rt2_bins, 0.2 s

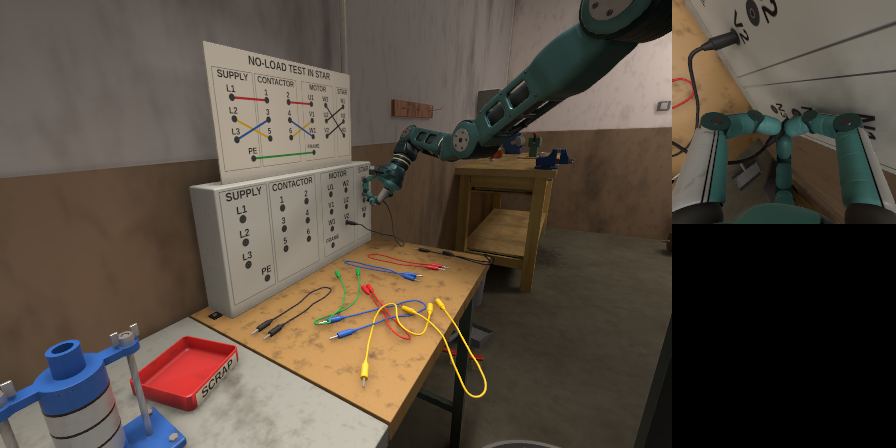R 654 -262 164, 67 -1 -74, 43 -81 40, 9, tips 0 -13 135, 9 5 135, -13 8 136. Base. Camera 147 667 381, 55 -79 -27, -82 -57 -4

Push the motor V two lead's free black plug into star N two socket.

0 128 128 128 128 128 128 255 128 128 129 128 128 128 127 129 129 128 128 128
